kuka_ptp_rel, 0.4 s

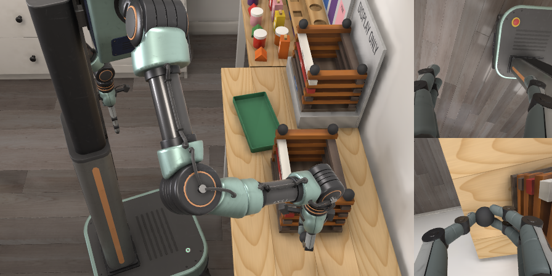R joints -17 53 91 52 -73 -61, 339 -518 930, 0 -1 -100, 47 88 -1, 18, tips 0 -17 144, 12 18 146, -12 18 146. L joints -41 8 68 13 -27 84, 0 300 677, 0 0 -100, 0 -100 0, 126, tips 0 75 145, 12 -74 147, -12 -74 147. Torso joints 916. Base. Camera -116 -985 2044, 23 59 -77, 93 -36 1

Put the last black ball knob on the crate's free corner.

R: PTP_REL {A1 -4.63, A2 10.40, A3 14.68, A4 6.23, A5 -1.77, A6 -25.82}
R: GRIP(2.9)
